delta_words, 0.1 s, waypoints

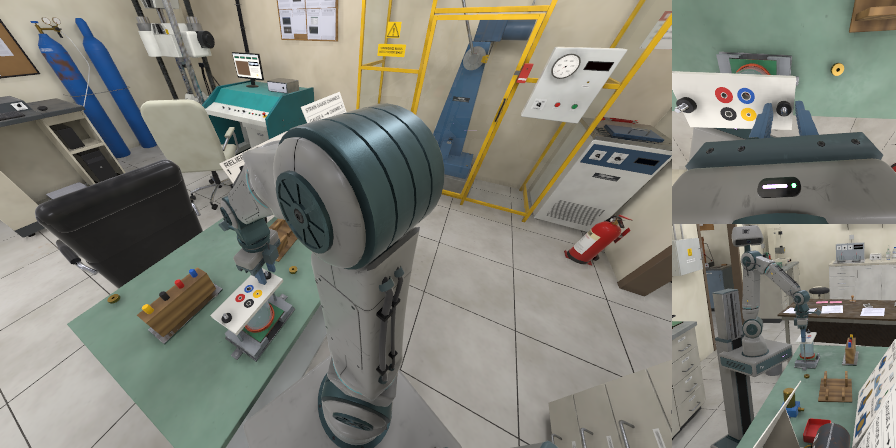R -186 501 363, 0 100 1, 37 -1 93, 32. Base. Camera 1528, 0 66 75, 100 0 0

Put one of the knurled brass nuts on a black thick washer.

R right 1 up 24 cw 1 B500500500
